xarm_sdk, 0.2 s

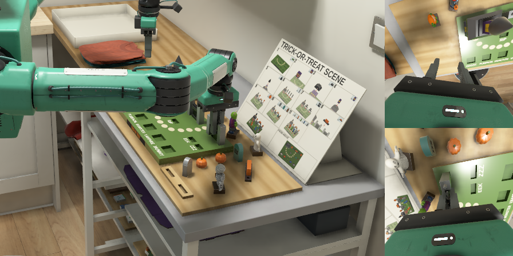R 665 50 864, 1 1 -100, -97 -26 -1, 7. L 497 387 984, 0 0 -100, -13 -99 0, 48. Base. Camera 294 -1576 1709, 16 88 -45, 99 -16 5
right.set_servo_cartesian([664.7, 50.2, 864.2, -179.6, 0.2, -74.9])
right.set_gripper_position(55)
left.set_servo_cartesian([497.0, 387.2, 984.1, -180.0, 0.1, -7.3])
left.set_gripper_position(372)
base.move(0.0, 0.0, 0.0)

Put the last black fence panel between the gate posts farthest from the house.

right.set_servo_cartesian([663.9, 49.7, 859.1, -179.6, 0.2, -74.9])
right.set_gripper_position(1)
left.set_servo_cartesian([497.0, 386.9, 984.2, -180.0, 0.1, -7.3])
base.move(0.2, 0.0, 0.0)
